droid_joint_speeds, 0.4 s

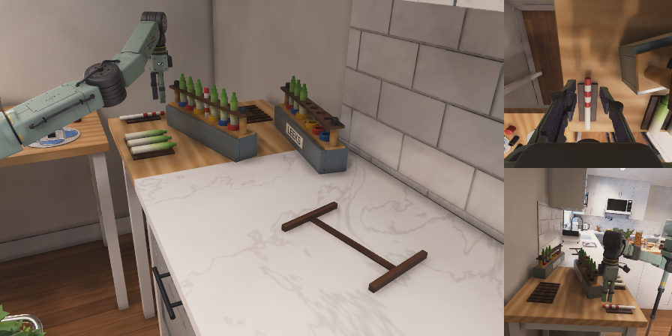R joints -11 103 -76 47 -89 109 -121, 766 372 80, -1 0 -100, -1 -100 0, 40. Torso joints 612. Base. Camera 447 -1090 512, 38 82 -44, 91 -42 1

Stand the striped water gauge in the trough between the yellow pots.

[0.09, -0.02, -0.14, 0.17, 0.13, -0.14, 0.08, 0.77, -0.001, 0.000, 0.000, 0.000]
